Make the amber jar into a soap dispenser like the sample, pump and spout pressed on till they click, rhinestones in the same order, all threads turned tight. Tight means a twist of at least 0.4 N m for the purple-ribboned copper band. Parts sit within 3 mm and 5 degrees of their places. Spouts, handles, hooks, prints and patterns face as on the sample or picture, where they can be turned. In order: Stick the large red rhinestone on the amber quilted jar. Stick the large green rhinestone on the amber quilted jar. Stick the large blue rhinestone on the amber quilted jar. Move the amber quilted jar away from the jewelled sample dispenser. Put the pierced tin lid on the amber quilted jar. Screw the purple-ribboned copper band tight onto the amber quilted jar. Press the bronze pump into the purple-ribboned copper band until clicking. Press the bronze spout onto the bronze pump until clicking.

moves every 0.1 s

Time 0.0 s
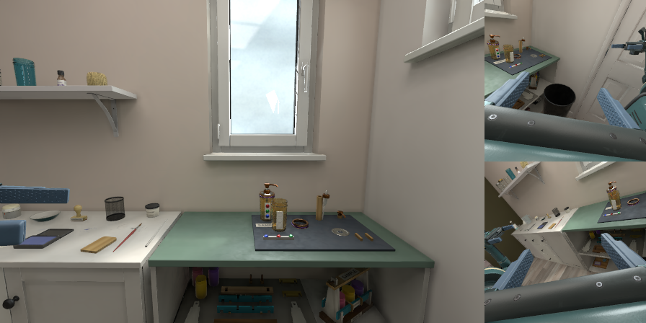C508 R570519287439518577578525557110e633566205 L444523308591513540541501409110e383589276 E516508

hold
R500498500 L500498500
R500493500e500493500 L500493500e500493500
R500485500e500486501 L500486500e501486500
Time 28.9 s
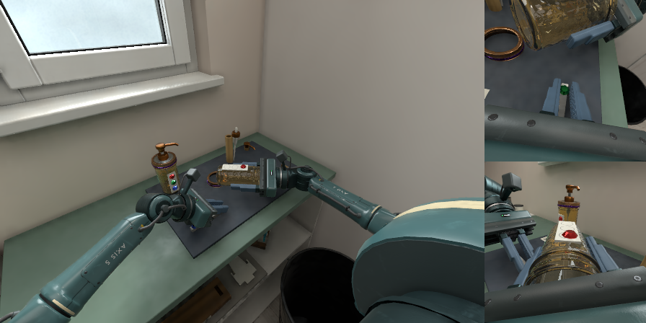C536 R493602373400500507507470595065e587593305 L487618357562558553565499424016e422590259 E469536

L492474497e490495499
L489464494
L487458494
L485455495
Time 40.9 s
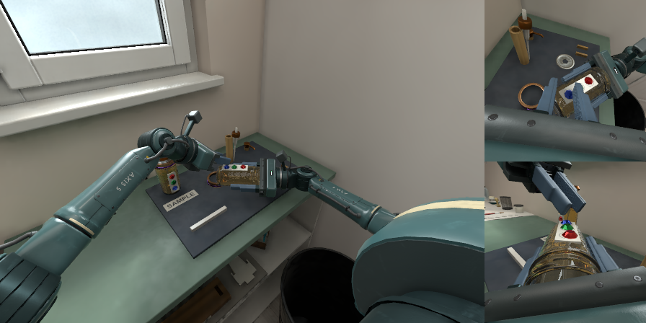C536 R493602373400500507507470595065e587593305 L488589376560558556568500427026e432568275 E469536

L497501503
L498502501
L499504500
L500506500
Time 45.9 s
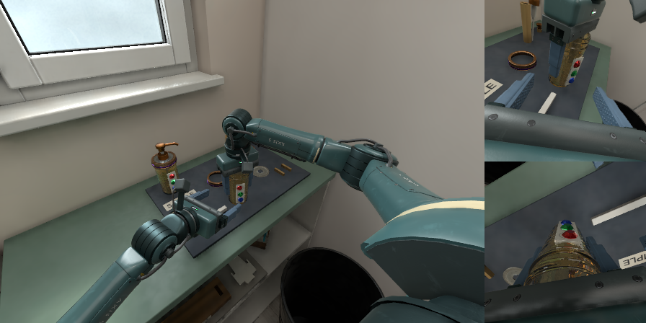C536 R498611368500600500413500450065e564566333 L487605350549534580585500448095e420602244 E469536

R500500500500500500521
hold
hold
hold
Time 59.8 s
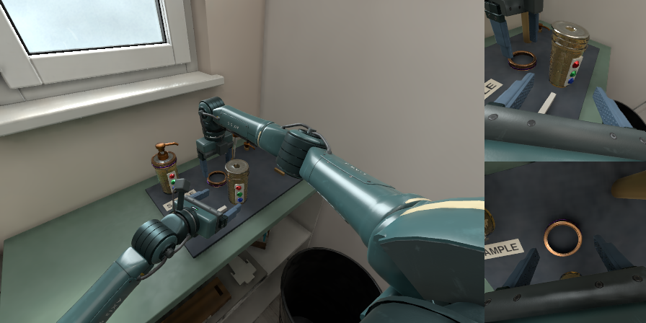C536 R479612391500600500574500567088e530559336 L487605350549534580585500448095e420602245 E469536

R498517499500500499500
R499517499
R499514499
R500512500
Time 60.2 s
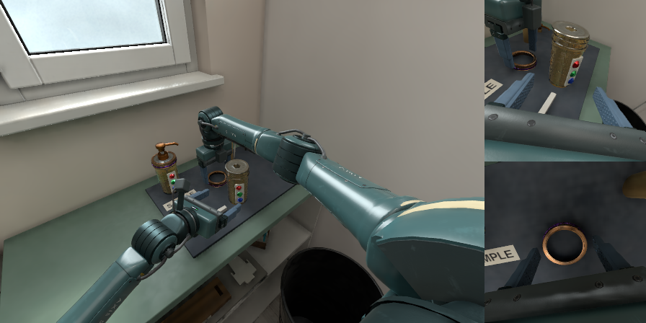C536 R479619391501600500574500567084e528562334 L487605350549534580585500448095e420602245 E469536

R500508500
R500505500500500500495
hold
R500501500500500500495
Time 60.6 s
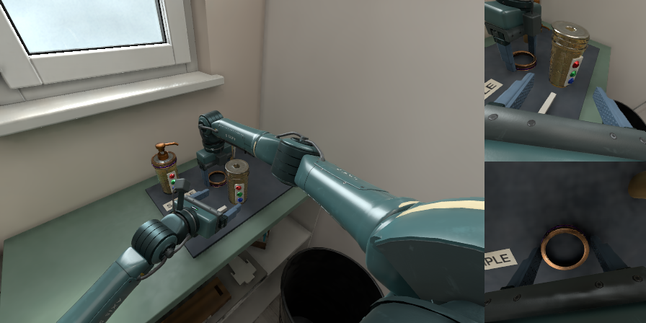C536 R479621391501600500574500567079e528563334 L487605350549534580585500448095e420602245 E469536

hold
R500500500500500500495
hold
R500500500500500500495
hold
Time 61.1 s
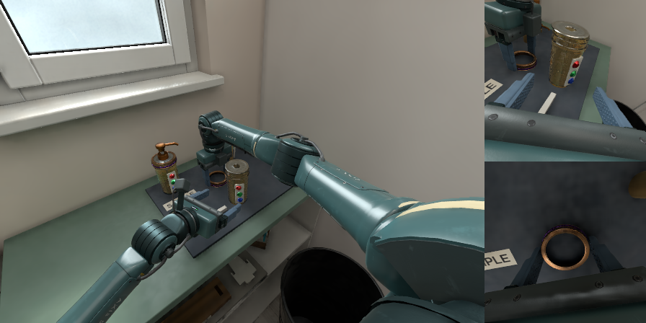C536 R479621391501600500574500567072e528563334 L487605350549534580585500448095e420602245 E469536

R500498500500498500495 L501501501
R500491500500490500504 L504507507
R500482500500479500500 L508514515
R501474500500469500500 L511516521
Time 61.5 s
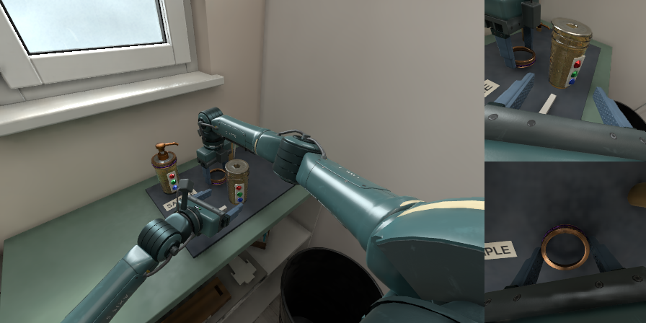C536 R479619391501600500567499575071e529561335 L489607353549534580585500448095e423602247 E469536

R501469499500463500500 L514514524
R501467498500459500500 L515508525
R501468498499458499500 L514504524
R502469498499457499500 L512501521
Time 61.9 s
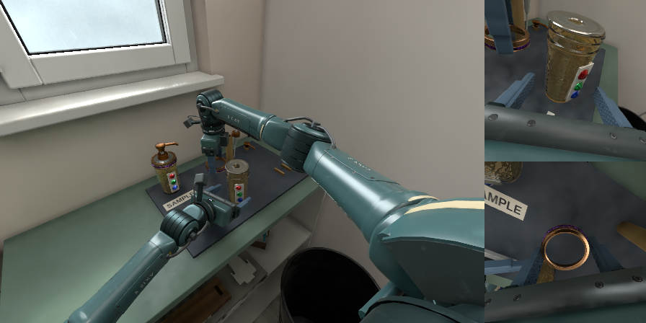C536 R479604390500600501508499600071e532555337 L495612364549534580585500448095e430598255 E469536

R502471497499457500500 L509500517
R503471496500456500500 L507500512
R504471494500456499500 L504500507
R505472493500456499500 L502500503
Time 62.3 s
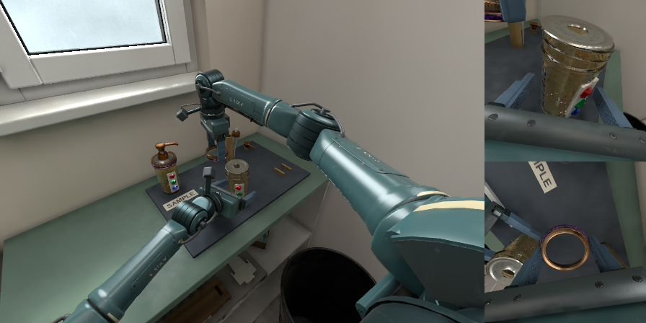C536 R480591388500600501446500584071e535549338 L499612370549534580585500448095e435594260 E469536

R507473491499456500500
R510476489499457500500
R512480486499457500500
R514487483500456499500
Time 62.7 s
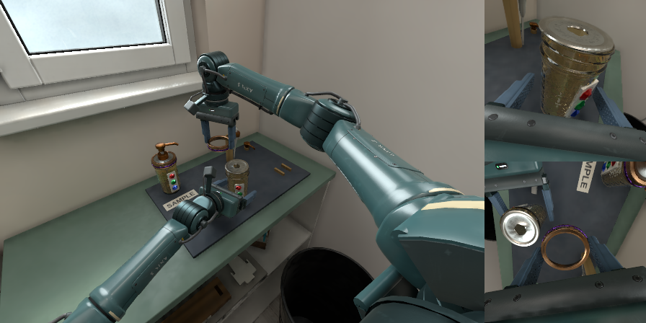C536 R485580384500600500406500534071e543545339 L499612370549534580585500448095e435594260 E469536

R515494481500456499500
R516503480499457499500e528501499
R516510481499458500500e527502499
R513514485499462500500
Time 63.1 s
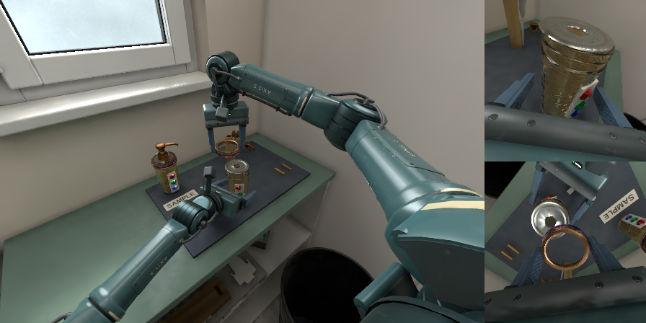C536 R491581375500600501404501470071e555545339 L499612370549534580585500448095e435594260 E469536

R510515488499467500500
R506512492499476500500
R504508496500485500500
R501504498500493500500
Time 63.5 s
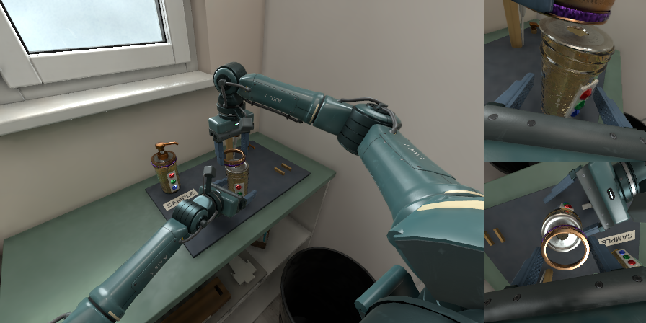C536 R494585372500600500422500437071e560547338 L499611370549534580585500448095e435594260 E469536

hold
hold
hold
R504501501494500498500 L500500501500500500495
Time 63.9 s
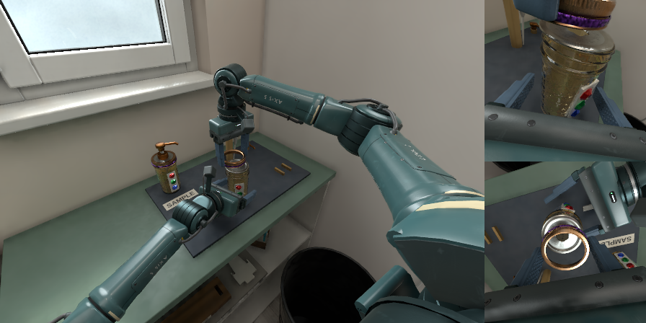C536 R495586372500600499423500436071e560547338 L499611370549534580585500448095e435594260 E469536

R507502501489500496500 L499500501
R506504499486500496500e486497502 L498500501500500500494
R503506496487500496500e486494502
R501504495
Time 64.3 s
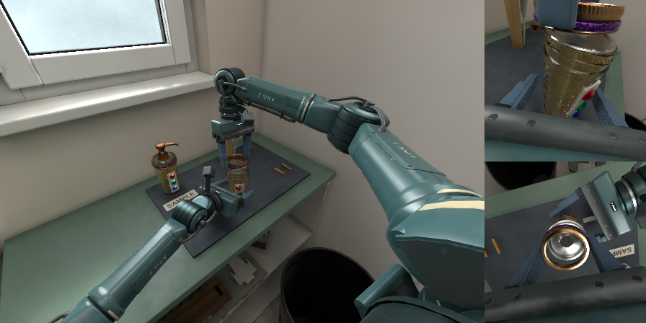C536 R497588371506598480423492437071e555546338 L498612370549534580585500448086e435594260 E469536

R501502495498500499500 L500501500
R502500495
R502500495
R502500494
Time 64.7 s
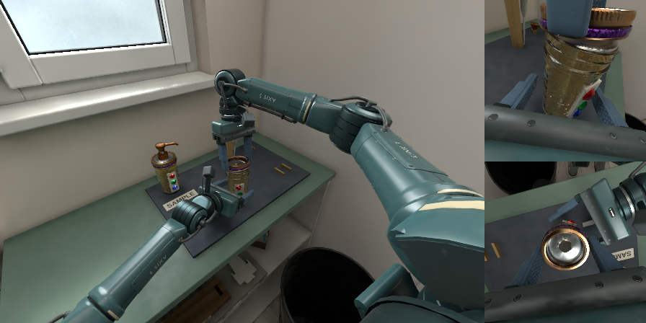C536 R497588369506598480423492437071e556546338 L498612370549534580585500448086e435594260 E469536

R501500494
hold
hold
hold
R500501500502500501500
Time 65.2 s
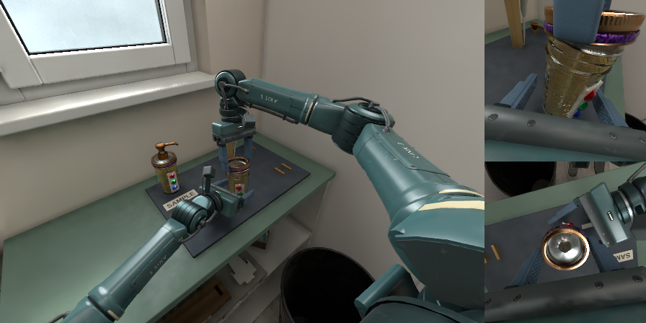C536 R498588367506598480423492437071e557547338 L498612370549534580585500448086e435594260 E469536

R501502499507500503500
R501502499510500504500
R500502499510501504500
R499503500508500503500
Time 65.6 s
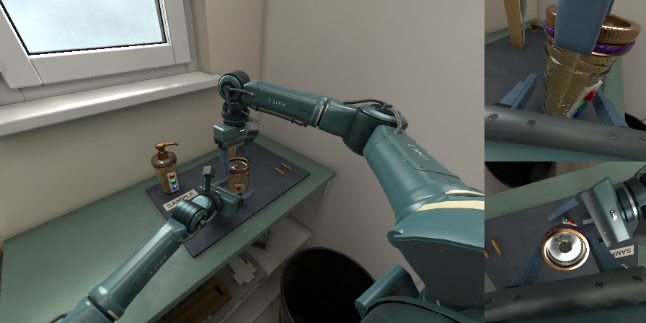C536 R498589367502600493423497436071e563547337 L498612370549534580585500448086e435594260 E469536

R500503501507500502500
R500503501505500501500
R500504501
R500504500
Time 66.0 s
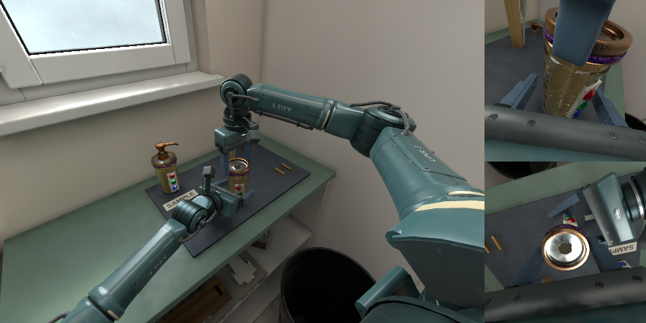C536 R498591368500600500423500436071e565548337 L498612370549534580585500448086e435594260 E469536

R500504501
R500504501
R500500500
hold
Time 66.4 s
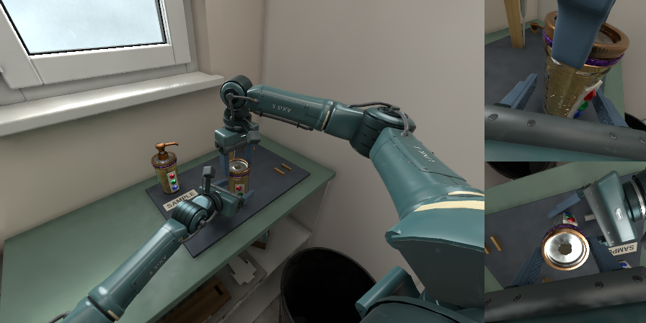C536 R498591368500600500423500436071e565548337 L498612370549534580585500448086e435594260 E469536

hold
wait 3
L500500500500500500495
hold
L500500500500500500495
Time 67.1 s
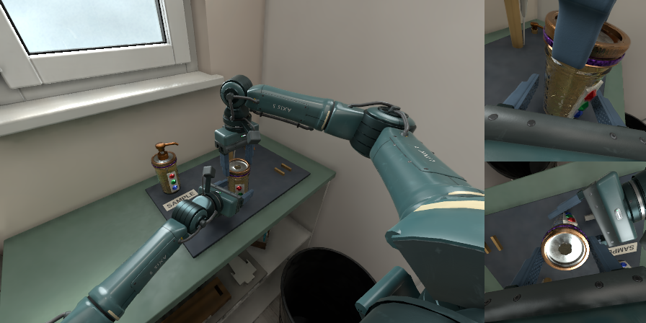C536 R498591368500600500423500436071e566548337 L498612370549534580585500448081e435594260 E469536

hold
L500500500500500500495
hold
L500500500500500500495
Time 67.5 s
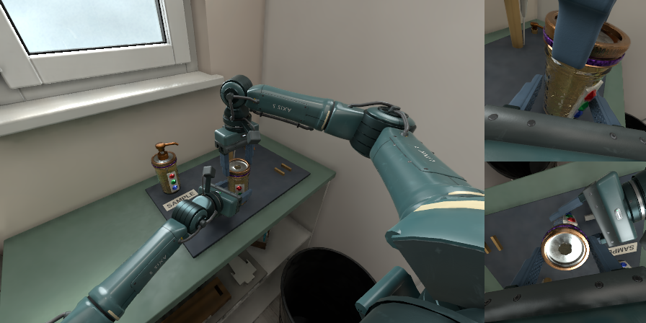C536 R498591368500600500423500436071e566548337 L498612370549534580585500448071e435594260 E469536

hold
L500500500500500500495
hold
L499500500500500500495
hold
R500500500500501499500 L499500500500500500495
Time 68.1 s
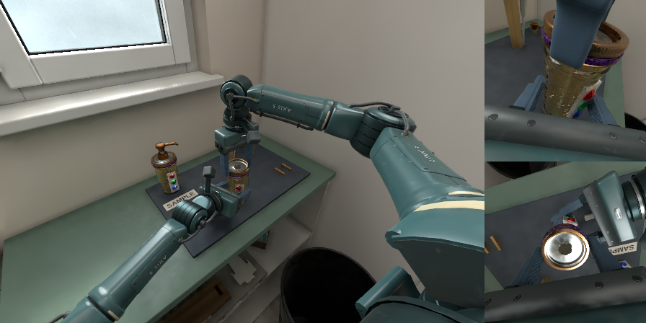C536 R498591368500600500423500436071e566548337 L499612370549534580585500448064e435594260 E469536

R500500500500509499500 L499500500500500500504
R500500500500519500500
R500501500500533500500
R500501500500545500500
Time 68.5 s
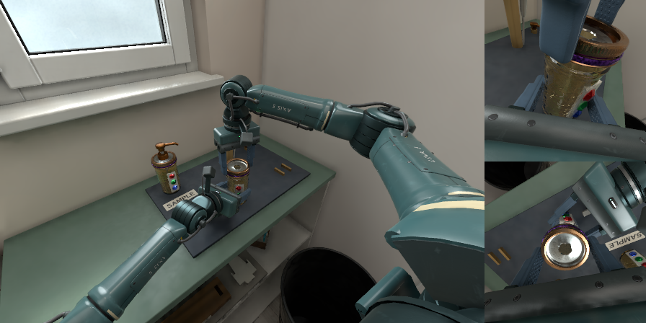C536 R497591368499600500408500460071e565548337 L498612370549534580585500447064e434594260 E469536

R500501500500550499500
R500501500500552499500
R500501500500552500500
R501501500500552500500
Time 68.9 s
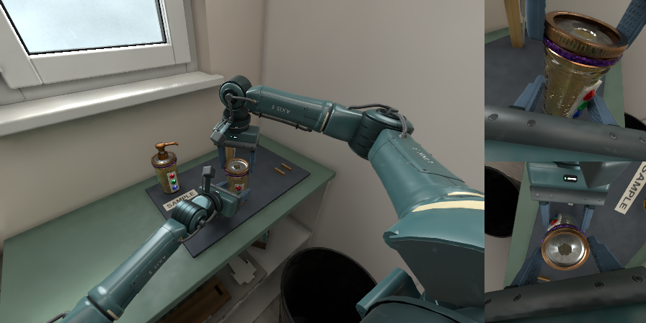C536 R497591368500600501403500525071e565549337 L498612370550534580585499447064e435594260 E469536

R501501500500551500500
R500501500500551499500
R500501500499552499500
R500501500500552500500
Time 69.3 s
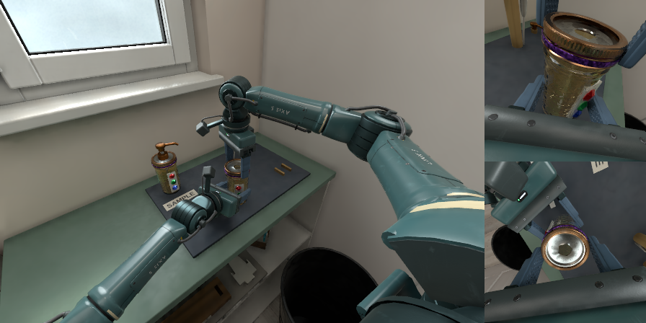C536 R497592368500600501455499589071e565550337 L498612370550534580585499447064e435594260 E469536

R501501500500552500500e500500500
R501501500500551500500
R500501500499552500500
R500501500499552500500
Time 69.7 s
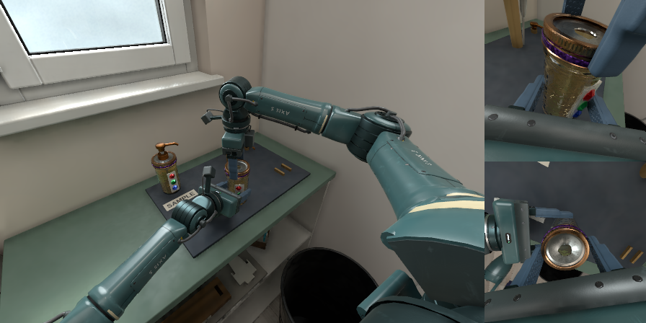C536 R497592368500600501530499595071e565551337 L498612370549534580585500447064e435594260 E469536

R500501500500551500500
R501501500500552500500
R501501500500552500500
R500501500499552500500
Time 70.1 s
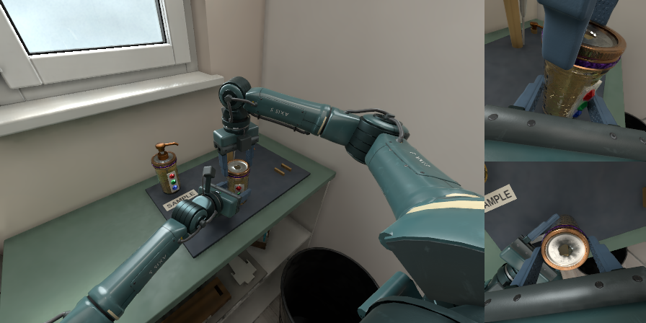C536 R497592368501600501583499556071e564552337 L498612370549534580585500447064e435594260 E469536

R500501500500552500500e500499500
R500501500500551500500
R501501500500551500500
R501501500500552500500
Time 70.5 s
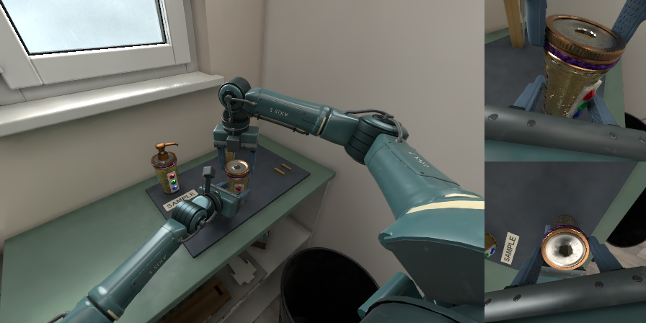C536 R497592368501600500596499473071e564552337 L498612370549534580585500447064e435594260 E469536

R501501500500549500500
R500501500500545500500
R500501500500539500500
R500500500500534500500
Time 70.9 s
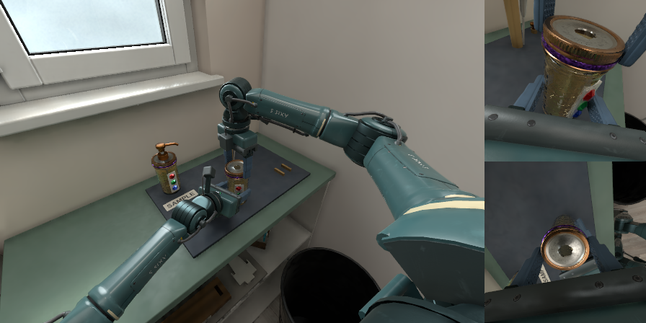C536 R498593368501600500559499419071e564553336 L498612370549534580585500447064e435594260 E469536

R500500500500525500500
R500500500500517500500
R500500500500511500500
R500500500500507500500
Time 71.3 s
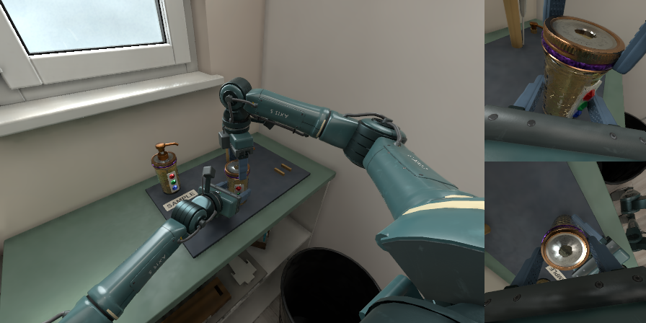C536 R498593368500600499535499406071e564554336 L498612370550534580585500447064e434593260 E469536

R500500500500506500500
R500500500500506500500
hold
hold
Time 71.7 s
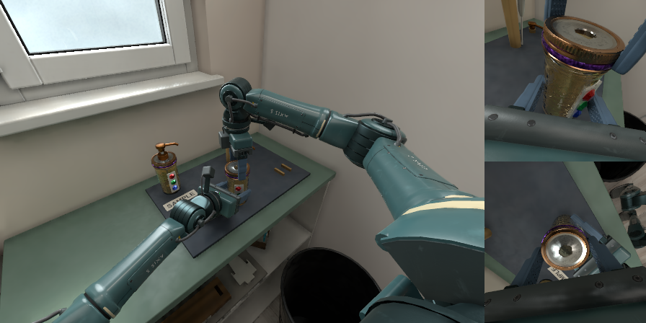C536 R498593368501600499530499405071e564554336 L498612370551534579584500446064e433593261 E469536

R500500500500504500490 L500500502500497500532
hold
R500500500 L500500501
hold
